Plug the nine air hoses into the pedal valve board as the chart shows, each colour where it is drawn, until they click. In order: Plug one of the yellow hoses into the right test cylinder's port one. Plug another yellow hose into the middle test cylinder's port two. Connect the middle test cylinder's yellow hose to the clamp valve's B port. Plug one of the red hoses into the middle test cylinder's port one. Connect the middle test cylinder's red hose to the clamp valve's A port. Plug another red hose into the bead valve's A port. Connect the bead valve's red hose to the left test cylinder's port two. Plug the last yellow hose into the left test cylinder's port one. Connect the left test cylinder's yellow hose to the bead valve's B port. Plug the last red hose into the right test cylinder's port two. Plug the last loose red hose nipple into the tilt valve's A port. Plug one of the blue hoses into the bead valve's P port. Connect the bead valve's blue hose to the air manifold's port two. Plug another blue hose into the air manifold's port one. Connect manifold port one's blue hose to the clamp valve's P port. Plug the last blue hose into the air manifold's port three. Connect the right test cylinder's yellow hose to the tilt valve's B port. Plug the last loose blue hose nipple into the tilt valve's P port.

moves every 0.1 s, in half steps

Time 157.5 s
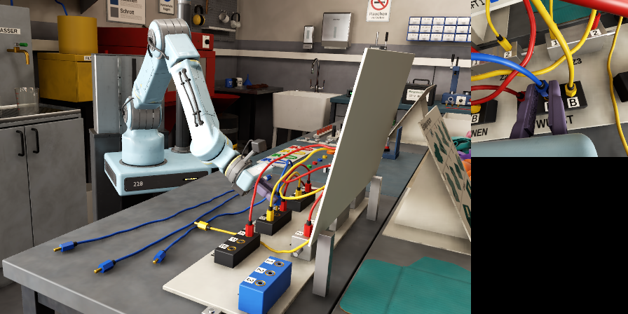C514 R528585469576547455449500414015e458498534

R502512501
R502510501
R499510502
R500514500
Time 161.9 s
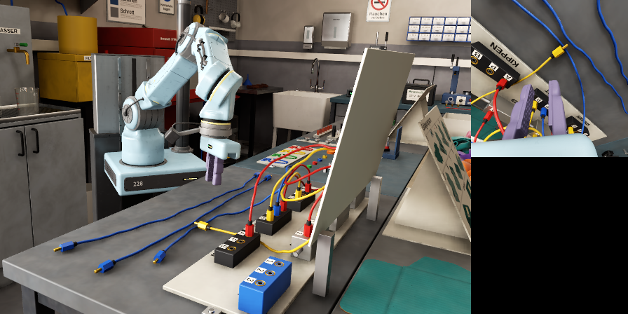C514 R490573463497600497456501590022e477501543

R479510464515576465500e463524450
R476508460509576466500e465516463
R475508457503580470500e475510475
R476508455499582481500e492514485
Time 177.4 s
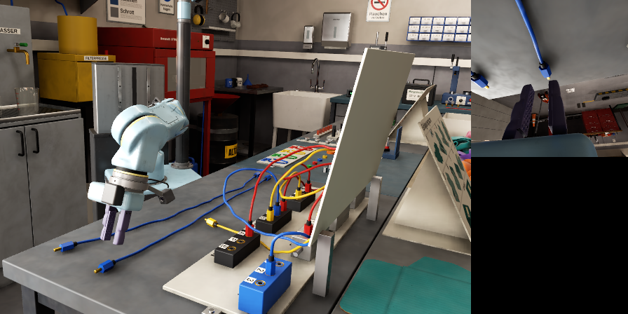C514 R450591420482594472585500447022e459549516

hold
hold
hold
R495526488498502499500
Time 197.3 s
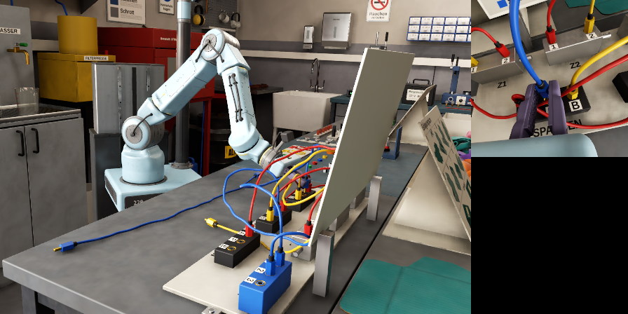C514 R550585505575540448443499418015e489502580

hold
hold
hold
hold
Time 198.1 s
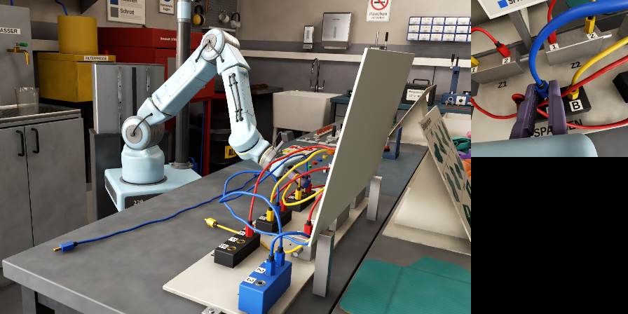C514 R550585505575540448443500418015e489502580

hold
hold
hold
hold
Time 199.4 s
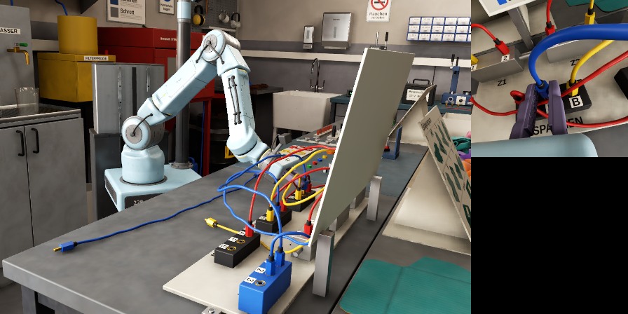C514 R549587506576539448443501418015e490503579

R500514500
R500510500
R502508501
hold
hold
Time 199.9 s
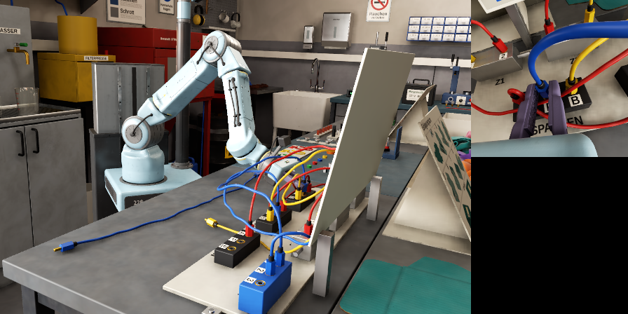C514 R549588505576539448443501418015e491504579

R502514501
R502524501
R502532501
R502534501
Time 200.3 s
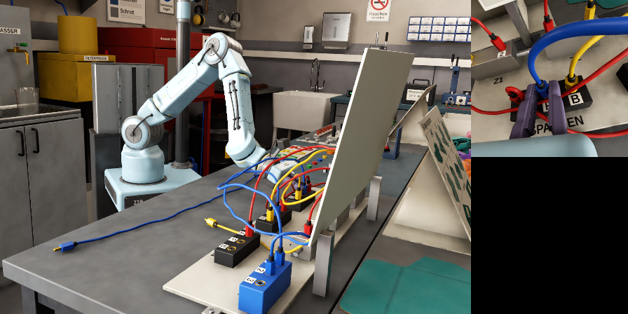C514 R548590506576537447443501418015e492505578

R502534501
R502522501
R502512501
R502504501
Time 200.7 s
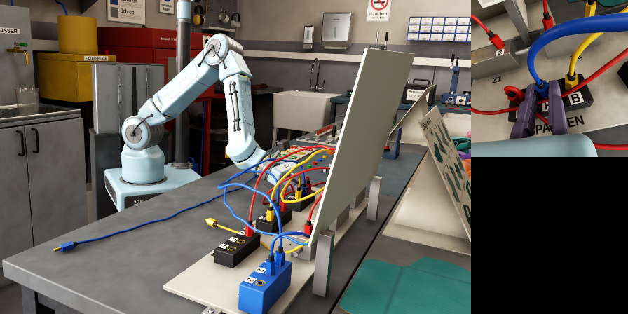C514 R549591505576538447443501418015e492506578

R502500501
hold
hold
R502500501500500500510
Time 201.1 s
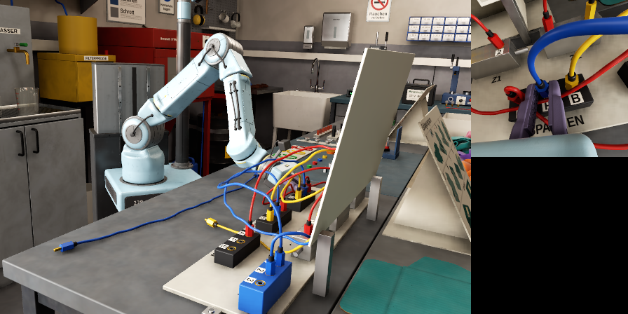C514 R549591505576539448443501418016e492505578

R502500501500500500506
hold
hold
R488492509
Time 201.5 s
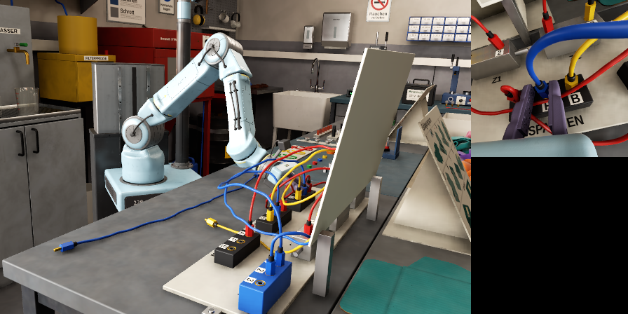C514 R548590505576539447443501418021e492505578

R463474526
R447444535501504503500
R447412535507514508500
R457414529512524516500
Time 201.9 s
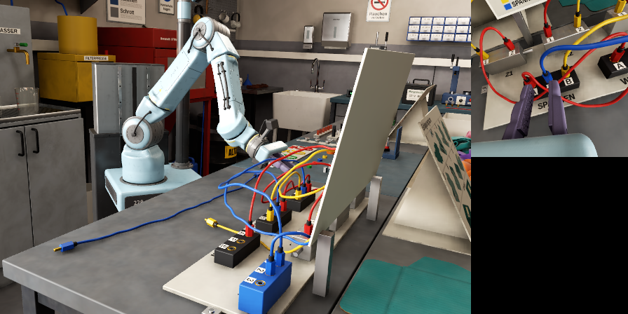C514 R538576513570544444437501422022e481493586

R466448520519532519500e456456574
R474476515524538522500e484480571
R472482514526542523495
R467486511530544521500
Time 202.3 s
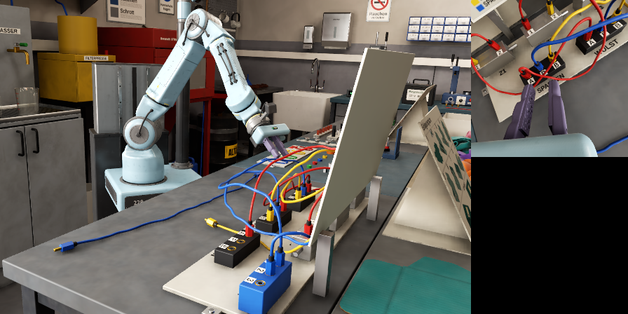C514 R532570516545564437418501443017e474487600

R462492507532548520500
R460496503535550519500
R456500497540552515500
R453502486543556512500
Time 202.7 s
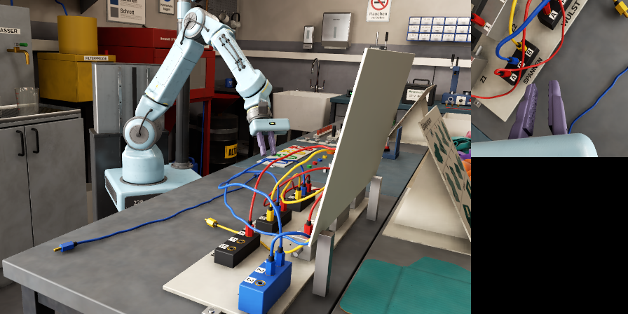C514 R522570516514584447403502478017e473486600

R453504481550560509500e517514452
R454506480555564503500e521520441
R453506474556566494500e514524428
R453506470554568488500e506524421
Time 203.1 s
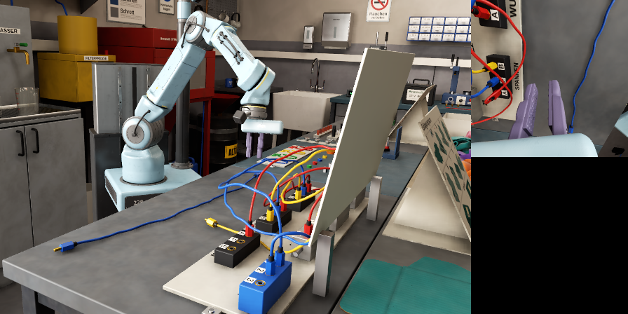C514 R512571511497598482404502527017e475489588

R454506468548570483500e499522427
R453508465537574482500e494516440
R449506463521580486500e497512460
R445508459507586495500e502510479
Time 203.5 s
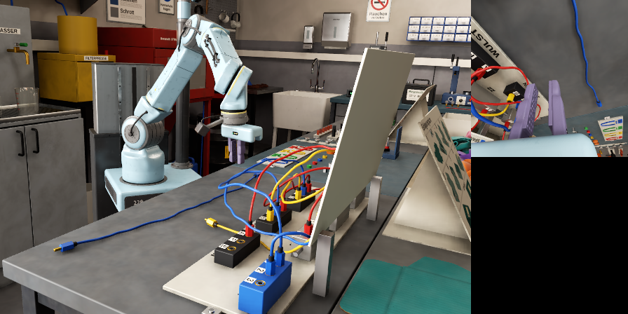C514 R502572504506600504434500575017e475493575

R445508459501586498500e509512487
R446508457500588500500e514514487
R447510455500588500500e518518484
R447510455500586500500e519522481
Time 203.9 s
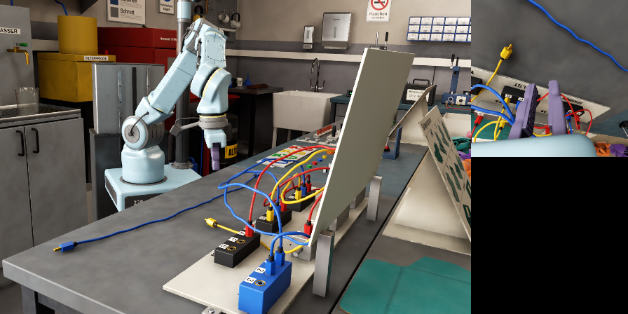C514 R490574494507600500495501600017e478496572

R445508454500586500500e521526477
R445508454500588500500e523530474
R445508454500586500500e523536469
R446508453500584500500e522540464
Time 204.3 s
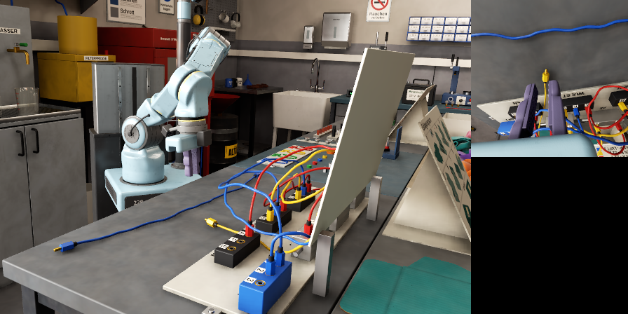C514 R478576485506600495557500582017e482502567

R444508452500586500500e520544459
R443508451501588498500e519548453
R443508451501588498500
R444510449502588501500
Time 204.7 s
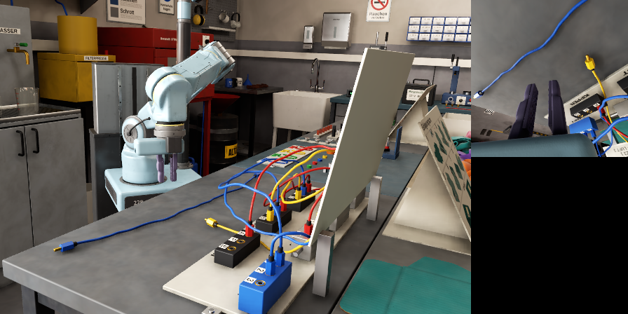C514 R465577474502600493595500530017e486512557

R443510451502586501500e504556443
R441510450501588498500e498560440
R441514450499588497500e492562439
R440520451500588500500e486564438
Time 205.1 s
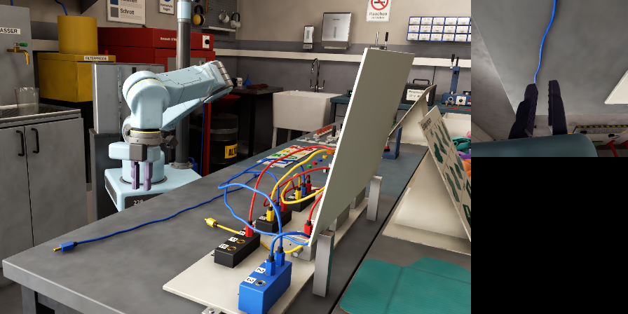C514 R453580463498600493594499465017e486525544

R446530457500586500500e485568440
R452542463500586500500e485572444
R469552474501566498500e492568459
R484556487501542498500
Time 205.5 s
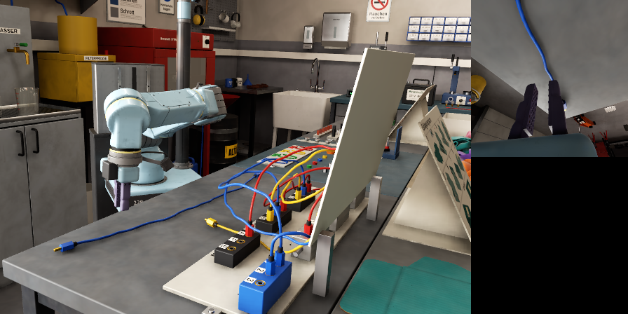C514 R444589456495600496561500421017e483540533

R495538497500522500500
hold
hold
R500520500
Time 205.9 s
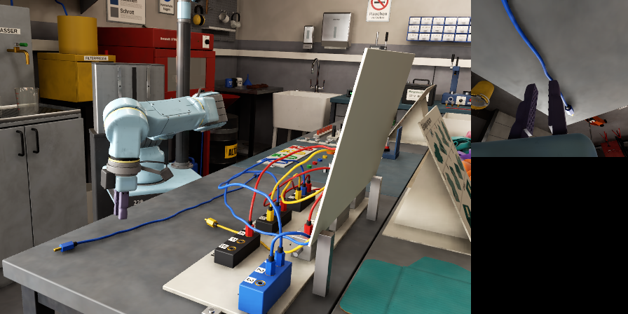C514 R443593456494600496556500417017e484544531

R498540499
R498542499
R498530499
R498520499
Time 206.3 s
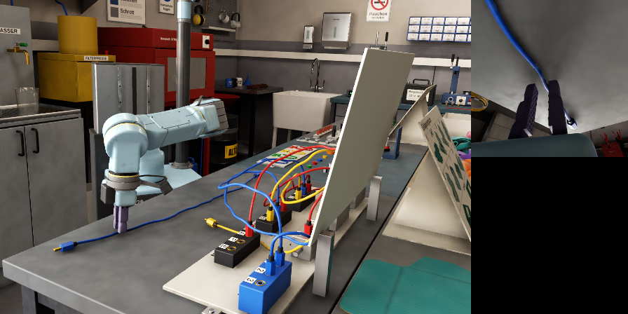C514 R443601456494600496556500417017e484549530

R498512499
R498504504
R497502505500500500484
hold
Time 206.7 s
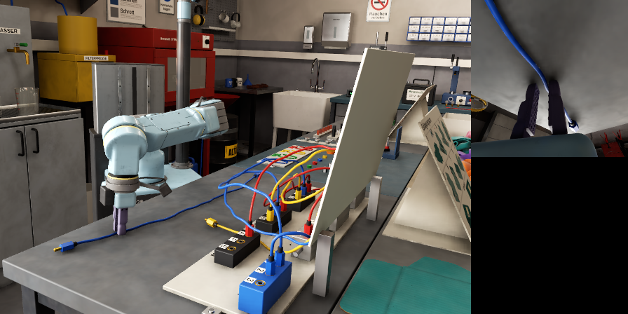C514 R442602457494600496556500417012e485549530

R499502502
hold
hold
hold
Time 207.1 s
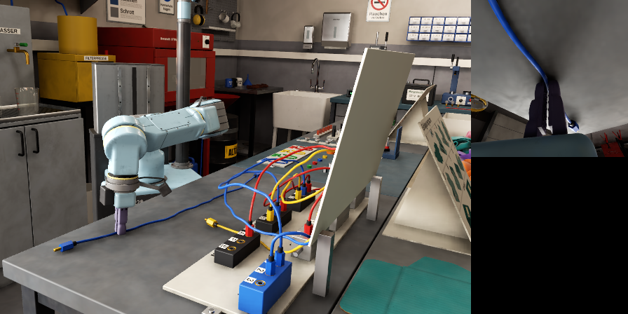C514 R442602457494600496556500417004e485549531

hold
hold
R500498500
R500488500e503490499
R500470500e501474498
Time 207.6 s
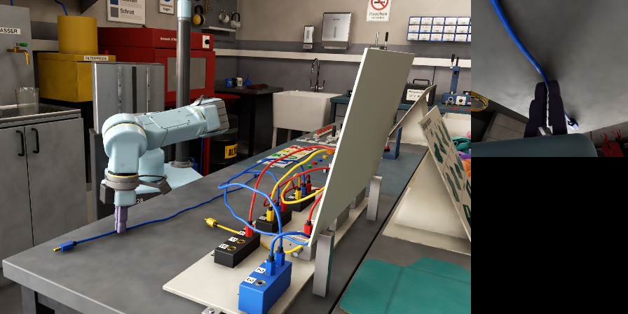C514 R443600457494600496556500417004e485548531

R500454500e500458500
R500444500e497448501
R500448500e497450501
R498458499e498460499
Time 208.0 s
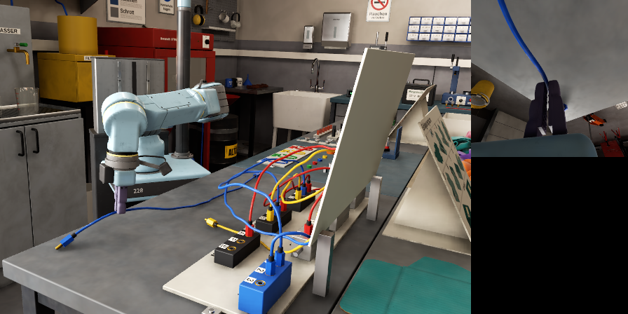C514 R443589457494600496556500417004e485538531

R498464499e501464498
R500460500e500458500
R500460500e500460500
R500466500e502464501
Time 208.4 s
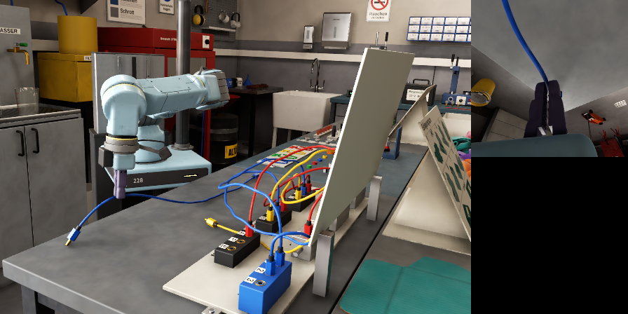C514 R442580457494600496556500417004e485529531

R500478500e503472499
R500490500
hold
hold
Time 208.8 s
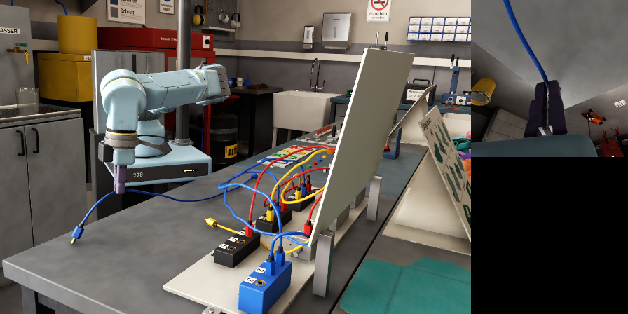C514 R442579457494600496556500417004e485526530

hold
hold
hold
hold
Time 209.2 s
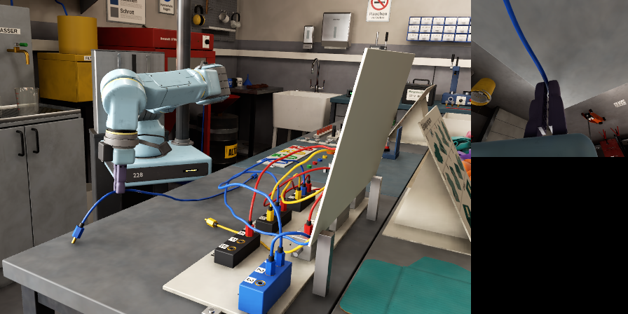C514 R442578457494600496556500417004e485526530

hold
hold
hold
hold
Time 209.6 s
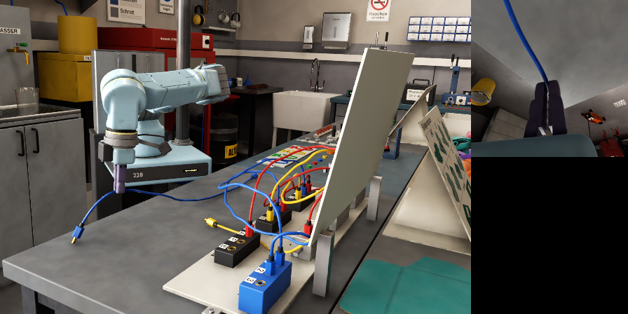C514 R442578457494600496556500417004e485526530

hold
R498480495502504496500
R496460491504508493500
R493450487508516486500
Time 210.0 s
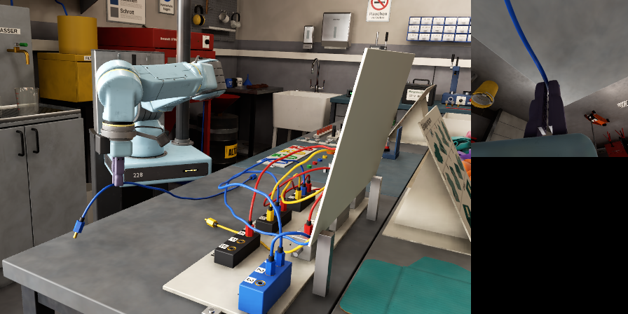C514 R442573456498600498553499415004e482523529

R495450488510524481500
R496448486512528477500
R496450486513528475500
R497450485512526474500e440478477
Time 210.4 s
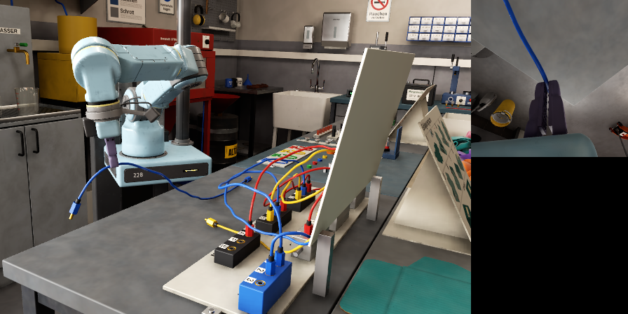C514 R441562452515599506534500406004e469515524

R497452485509526475500
R498452483507528474500
R500452479507528474500
R502454476505528473500
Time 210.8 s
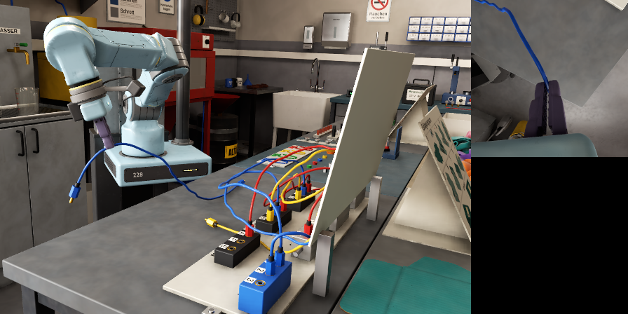C514 R441552448534594506514501401004e458511520

R504458475505528473500
R506460472504526472500
R508462468504526472500
R512468465501528473500
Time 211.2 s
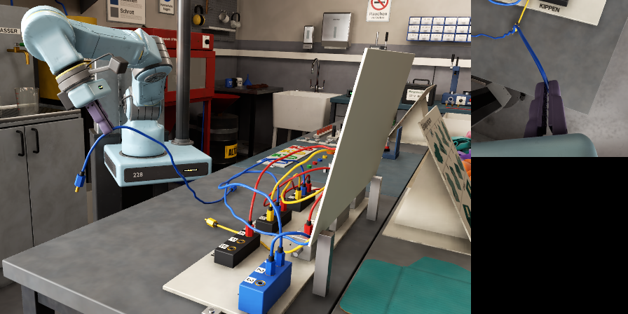C514 R442543442553585500494504400004e447511517

R516472461499528472500
R522476460499528472500
R523482458498528474500e495528488
R527486458496528473500
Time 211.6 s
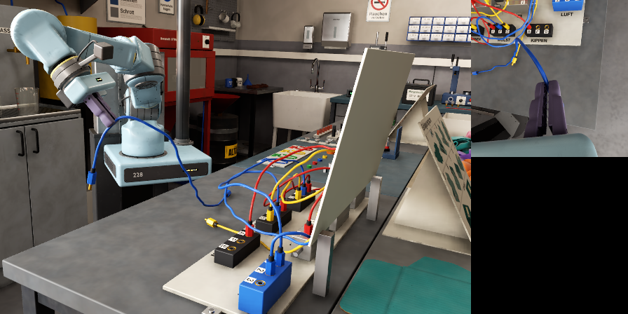C514 R447538433567573486474506404004e444515515

R533490461494528474500
R535490464492528473500
R540492465492528473500
R539496466491528475500
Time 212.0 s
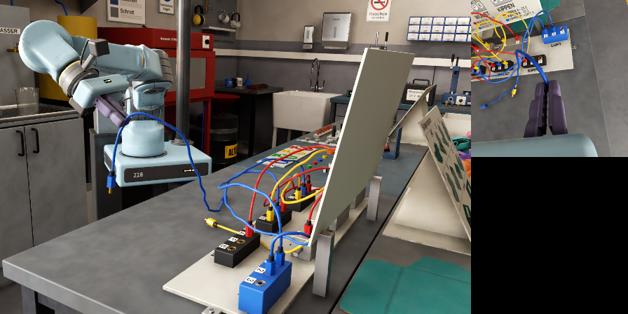C514 R455536425576557469456509411004e449518515

R540496467489528474500
R544498469488528475500e556514514
R544500469488528475500
R545502472487528477500
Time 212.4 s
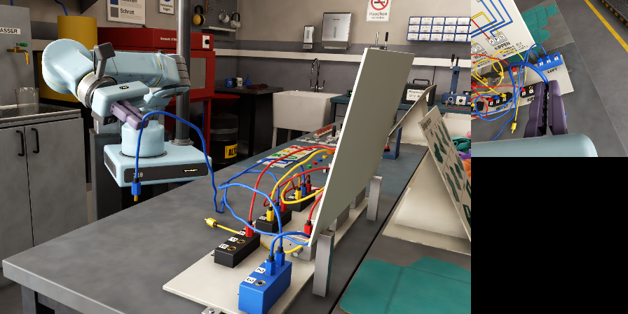C514 R464536419576540449441511420004e459521517

R547500473486530476500
R547502473483530477500
R546504475484528480500e556514523
R552506471488532484500e556514526
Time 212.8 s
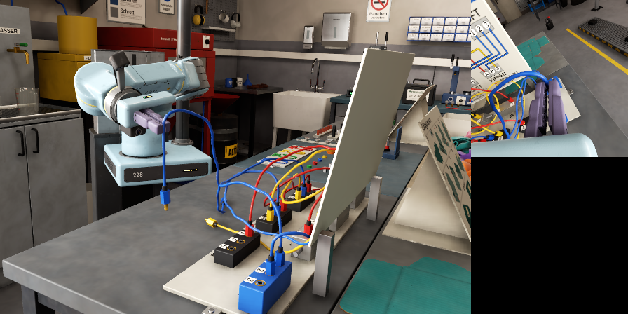C514 R474536413568521430427514433004e471522522

R558508468492536489500e555510530
R564508466497538494500e552510530
R565510465501538498500e545512527
R567514464501536498500
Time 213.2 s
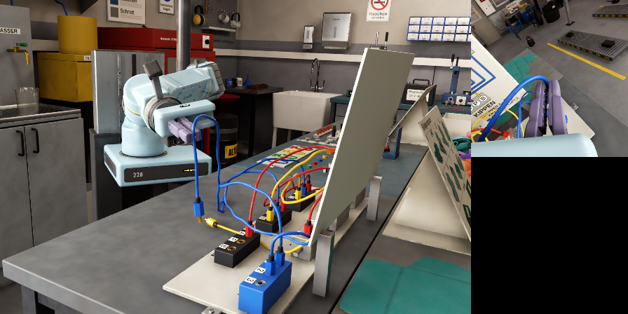C514 R487538405548518414413516454004e481525528

R572516464501534498500
R571518466501522498500
R565520469
R550518475
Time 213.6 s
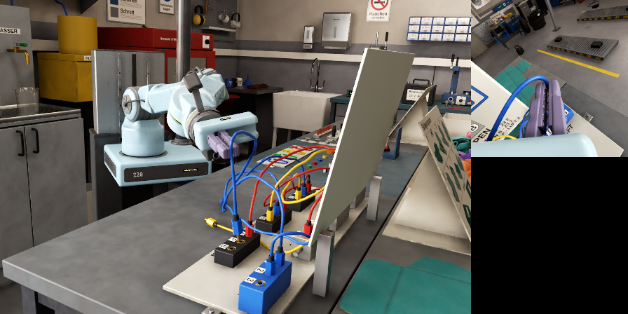C514 R501542397537517409408518466004e481529526

R538514480
R530510487
R519506490
R512502495
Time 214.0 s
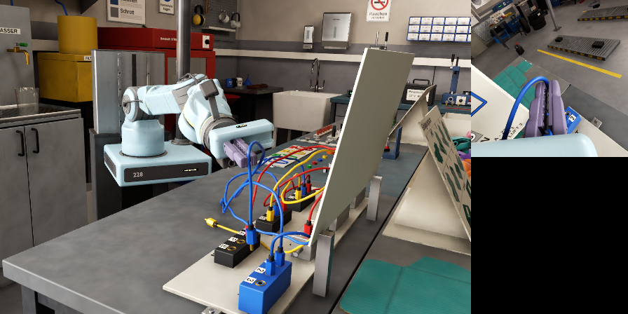C514 R507544395537517409408517465004e476533522

R506502497
hold
hold
hold
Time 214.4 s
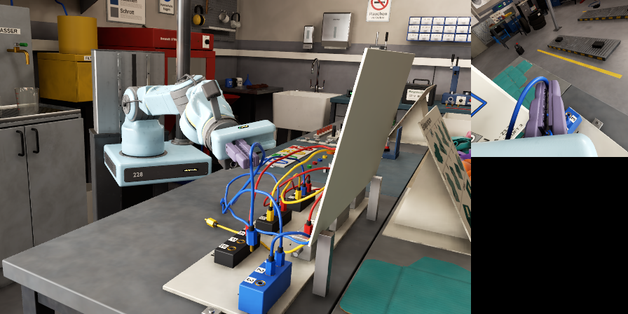C514 R507544394537517409408517465004e475534522

hold
hold
hold
hold
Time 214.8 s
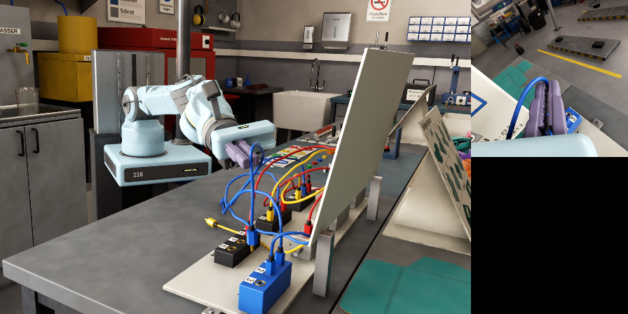C514 R507544394537517409408517465004e475534522

hold
hold
hold
hold
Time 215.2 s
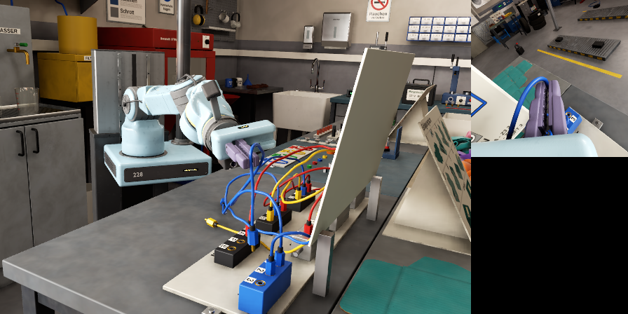C514 R507544394537517409408517465004e475534522

hold
hold
hold
R498500499
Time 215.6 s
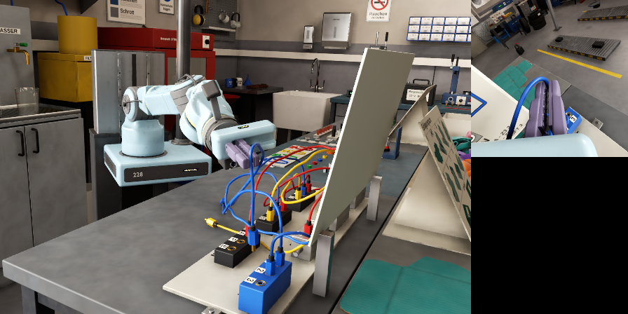C514 R507544394537517409408517465004e475534522

R496502498502502501500
R492506498502504501500
R488506496502506501500
R484508496504506500500
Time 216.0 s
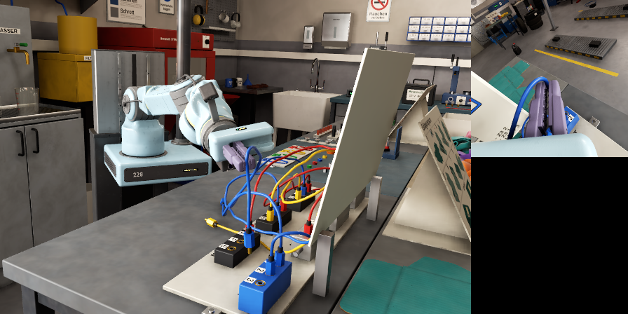C514 R506545394534519408407517469004e475534521

R484508496504506500500e490488497
R484508496504508502500e488484498
R486506497504508502500e489482499
R489504499504508502500e491482500
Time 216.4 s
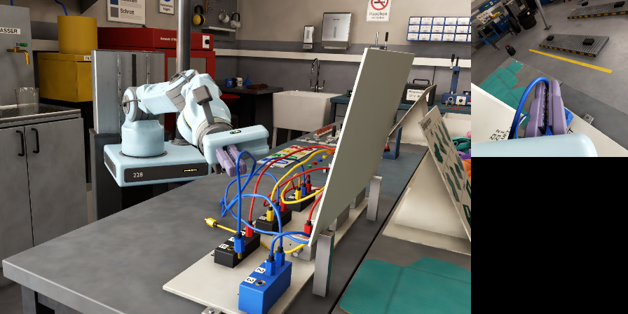C514 R502547393529522407405517474004e472531521

R491502500504508502500e489482499
R496496503502506501500e489480499
R500492504500504500500e490476501
R504484505500504500500e490478501
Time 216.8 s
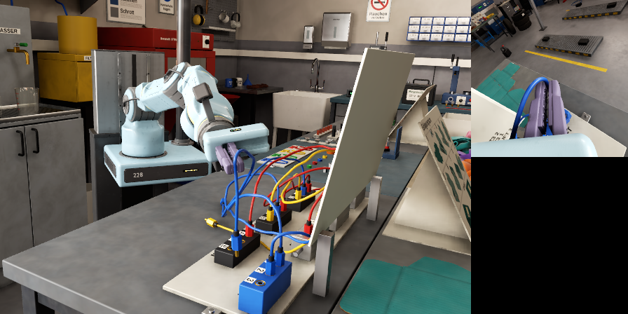C514 R502546393525523406404517478004e470527521

R507480504497504501500e491482500
R511476506e492480502
R512474507496502500500e491480504
R512472507494502499500e492480502
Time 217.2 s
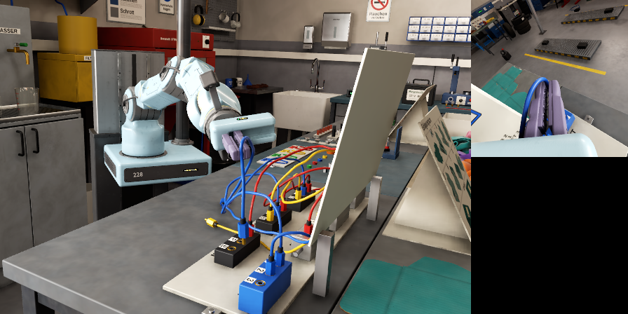C514 R504541395523520405403516480004e468523521

R512474507494500499500e492484502
R512474507496498500500e495486502
R511476506496500500500e496490503
R507482504496500500500e497492501
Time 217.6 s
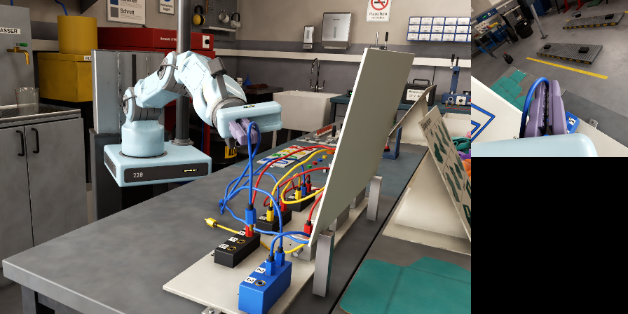C514 R507535396524516404404515479004e467520521

R504490502e497494501
Re498496499
hold
hold
